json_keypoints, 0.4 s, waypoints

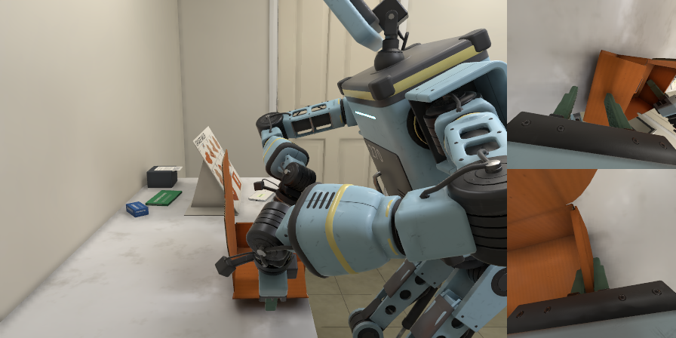R 421 -39 782, 49 1 -87, 0 -100 -1, 9. L 413 279 816, 0 -54 -84, 1 -84 54, 49. Base. Camera 446 951 1223, 0 -97 -23, -100 0 -1
{"right": {"points": [362.4, -40.9, 887.0, 420.8, -24.8, 782.5, 420.9, -53.7, 782.1]}, "left": {"points": [412.5, 344.4, 916.6, 413.1, 250.1, 834.8, 412.4, 308.3, 797.1]}, "base": [0.0, 0.0, 0.000]}

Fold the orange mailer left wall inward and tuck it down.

{"right": {"points": [361.9, -39.9, 882.2, 421.8, -28.0, 778.4, 421.7, -48.0, 778.0]}, "left": {"points": [413.2, 311.6, 931.0, 413.2, 212.7, 854.5, 412.6, 269.5, 813.2]}, "base": [0.0, -0.1, 0.000]}
